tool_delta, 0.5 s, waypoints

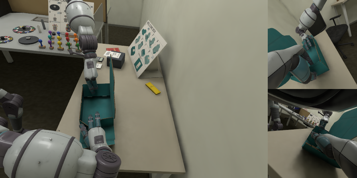R -107 656 332, -14 94 30, -20 -33 92, 36, tips 76 127 92, 38 176 121, 6 190 125. L -169 582 616, 11 99 -7, -29 10 95, 13, tips 22 -36 152, 23 -84 154, 9 -54 88. Base. Camera 1384, 7 67 74, 99 -11 0

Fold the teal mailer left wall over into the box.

R499494513505503504485t493502500i500501498m496491509 L500504509498501510497t500498499i501504499m500500501 B500500500
